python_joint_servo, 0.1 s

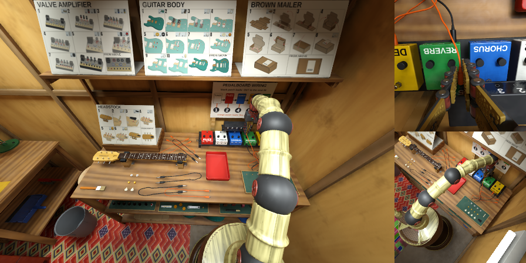R joints 21 46 14 53 0 67 -13, 752 -279 158, -1 0 -100, 13 99 0, 9. Torso joints 246. Base. Camera 61 179 901, 70 -8 -71, -11 -99 0
arm.servo_j([0.369, 0.804, 0.249, 0.929, -0.002, 1.166, -0.234])
arm.gripper.move(0.009)
torso.move(0.246)
base.move(0.000, 0.000, 0.000)

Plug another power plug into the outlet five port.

arm.servo_j([0.368, 0.830, 0.236, 0.901, -0.002, 1.178, -0.233])
arm.gripper.move(0.000)
